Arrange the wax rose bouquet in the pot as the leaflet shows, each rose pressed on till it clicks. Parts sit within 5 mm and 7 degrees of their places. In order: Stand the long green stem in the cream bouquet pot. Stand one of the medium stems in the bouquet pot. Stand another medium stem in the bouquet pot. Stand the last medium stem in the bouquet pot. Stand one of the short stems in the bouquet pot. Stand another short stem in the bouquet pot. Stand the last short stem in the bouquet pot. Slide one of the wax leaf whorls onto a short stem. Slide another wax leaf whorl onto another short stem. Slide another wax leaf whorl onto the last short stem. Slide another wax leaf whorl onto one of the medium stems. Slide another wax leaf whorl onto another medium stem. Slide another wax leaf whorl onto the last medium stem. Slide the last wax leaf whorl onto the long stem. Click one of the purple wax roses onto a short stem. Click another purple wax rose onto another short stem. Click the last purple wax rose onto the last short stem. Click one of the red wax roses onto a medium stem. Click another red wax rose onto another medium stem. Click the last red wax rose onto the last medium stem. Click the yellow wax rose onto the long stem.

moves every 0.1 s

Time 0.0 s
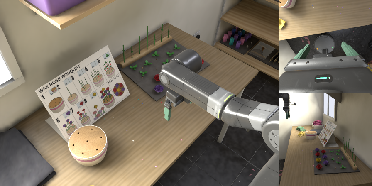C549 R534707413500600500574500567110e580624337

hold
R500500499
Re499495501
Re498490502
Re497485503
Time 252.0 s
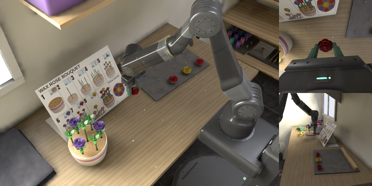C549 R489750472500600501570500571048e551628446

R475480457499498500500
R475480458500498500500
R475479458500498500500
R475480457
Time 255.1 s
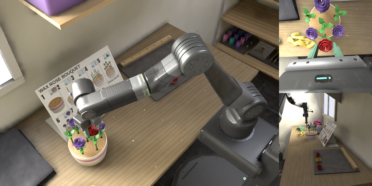C549 R452732406500600500565500576048e538639414

R502505500
R501505500
hold
hold
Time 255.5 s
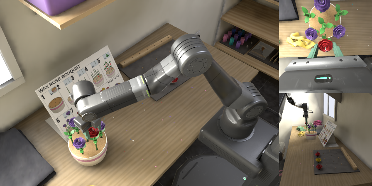C549 R452734405500600500565500576048e537640414

R502499501
hold
hold
hold
R501504500
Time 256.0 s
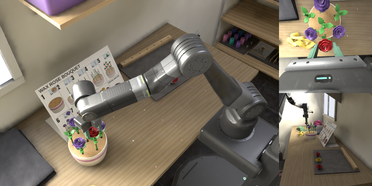C549 R452735406500600500565500576048e537640414

R502508500
R502510500
R502512500
hold
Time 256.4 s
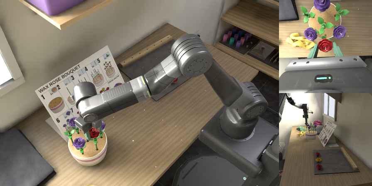C549 R452736405499600500565501576048e537640414

R501511501
hold
R502511501
R502509501
R502501501
R502493501
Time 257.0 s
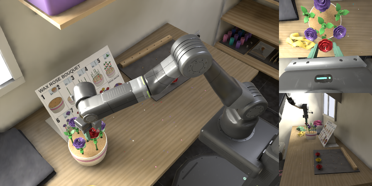C549 R452736405499600500565500576048e537640414

R502492501
hold
hold
hold
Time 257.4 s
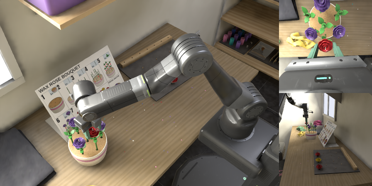C549 R452734406500600500565500576048e537640414

R502502500501500500509
R502505500500500500510
R501504501500500500508
hold
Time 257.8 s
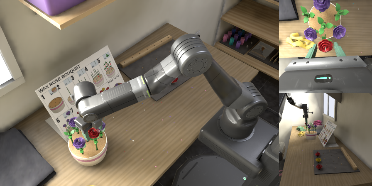C549 R452736406500600500565500576058e537640414

R501499500
hold
hold
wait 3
R502489500
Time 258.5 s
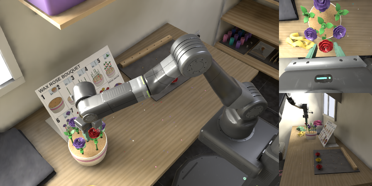C549 R452736406500600500565500576056e537640414

R502478501500500500504
R503473502
R505476505
R512485514
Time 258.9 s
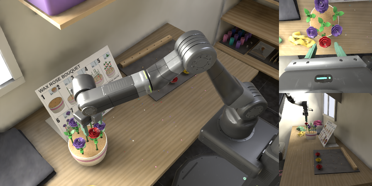C549 R453727406500600500565500576060e540637415

R520494525500501500500
R528502535
R532507541
R534512543500501500500
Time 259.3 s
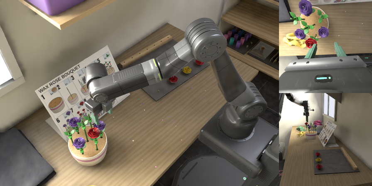C549 R463727420500600500566500575060e548630422

R534515543
R534517542500501500500
R534517542501502500500
R534518543
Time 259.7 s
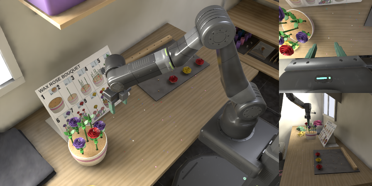C549 R477734439499600500567500574060e555625430

R533518543500501499500
R533518542500502499500
R533517542
R534517542501501500500
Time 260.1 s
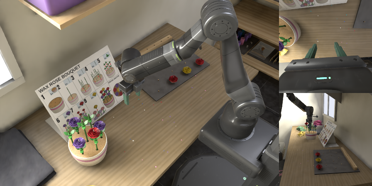C549 R491742457500600500569500573060e559623437

R534518542500502500500
R534518542
R533518542501501500500
R533518542501501500500
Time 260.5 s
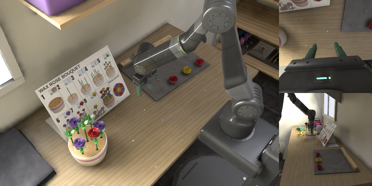C549 R504749473500600499570501571060e560623446

R533518542501502500500
R533518542
R534518542500501500500
R534518542500502500500
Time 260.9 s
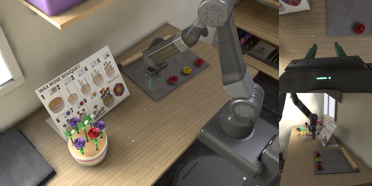C549 R517757491500600500571500570060e560625457

R533518542
R532518542501501500500
R533518542501501500500
R533518542501502499500
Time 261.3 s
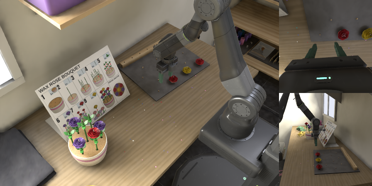C549 R533767511499600499573501568060e560629471

R531517539
R524513531501501500500
R517508522501501500500
R509504511
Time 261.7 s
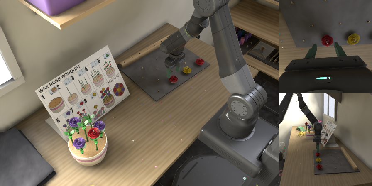C549 R544772525500600500574501567060e562634482

hold
hold
hold
hold
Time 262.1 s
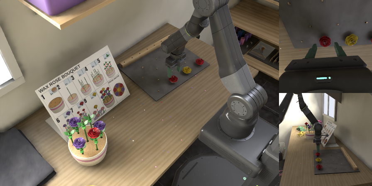C549 R544773526500600500575500567060e562634483

hold
R500499499
hold
R500499499
R500500499
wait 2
R501505498
R502510496
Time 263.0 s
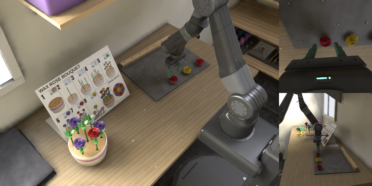C549 R544774526500600500575500567060e562635483

R502513496
R501513498
R501515499
R500515500
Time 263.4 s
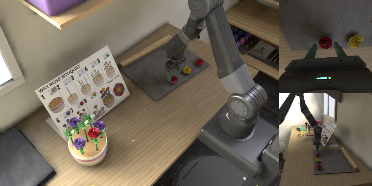C549 R545780525500600500575500567060e558638486

R500512499
R500507499
R501503499
hold
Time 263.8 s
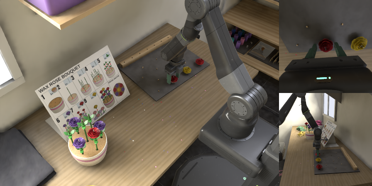C549 R544784525500600500575500567060e556641489

hold
R501499499500500500481
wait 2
R500499500
hold
